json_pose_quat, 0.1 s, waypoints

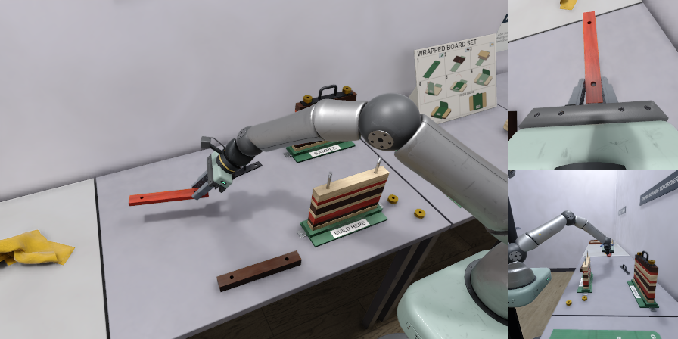R 595 532 100, 18 69 -70, 97 -25 0, 29. Camera -69 631 777, 68 -28 -68, -39 -92 -1
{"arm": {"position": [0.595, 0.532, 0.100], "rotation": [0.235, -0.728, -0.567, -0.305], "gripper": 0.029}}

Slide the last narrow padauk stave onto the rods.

{"arm": {"position": [0.561, 0.445, 0.136], "rotation": [0.233, -0.734, -0.561, -0.305], "gripper": 0.001}}
